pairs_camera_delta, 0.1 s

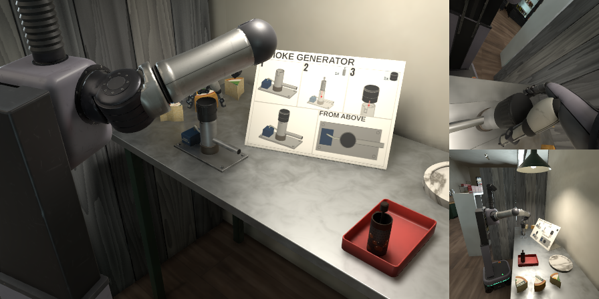R -52 -131 1267, 5 85 53, -100 0 10, 81, tips 12 -8 104, 20 88 105, 6 87 106, -9 34 55. Base. Camera 1563, -5 -85 -52

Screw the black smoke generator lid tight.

position x=-3 y=-29 z=-20 thumb thumb_x=+0 thumb_y=-2 thumb_z=+0 index index_x=+0 index_y=+1 index_z=+0 middle middle_x=+0 middle_y=+2 middle_z=+0 ring ring_x=+0 ring_y=+0 ring_z=+0 | base forward=+0 left=+0 turn_left=+0.0
